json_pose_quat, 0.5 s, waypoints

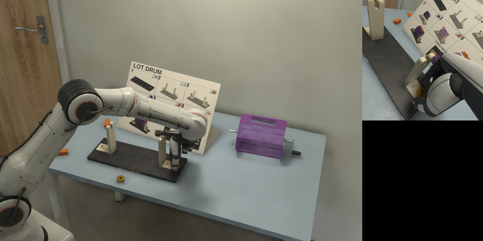R 662 -151 47, -13 7 -99, 77 64 -6, 22, tips 22 37 176, 22 97 178, 9 62 104, -14 58 92, -31 57 82. Base. Camera -356 -853 1116, 68 45 -58, 56 -83 1
{"arm": {"position": [0.662, -0.151, 0.047], "rotation": [0.076, -0.426, -0.901, -0.005], "gripper": 0.022, "thumb": [0.022, 0.037, 0.176], "index": [0.022, 0.097, 0.178], "middle": [0.009, 0.062, 0.104], "ring": [-0.014, 0.058, 0.092], "little": [-0.031, 0.057, 0.082]}, "base": [0.000, 0.000, 0.000]}

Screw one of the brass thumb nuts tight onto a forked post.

{"arm": {"position": [0.664, -0.153, 0.047], "rotation": [0.074, -0.441, -0.894, -0.009], "gripper": 0.010, "thumb": [0.021, 0.046, 0.176], "index": [0.022, 0.087, 0.178], "middle": [0.009, 0.063, 0.104], "ring": [-0.014, 0.057, 0.094], "little": [-0.030, 0.055, 0.084]}}
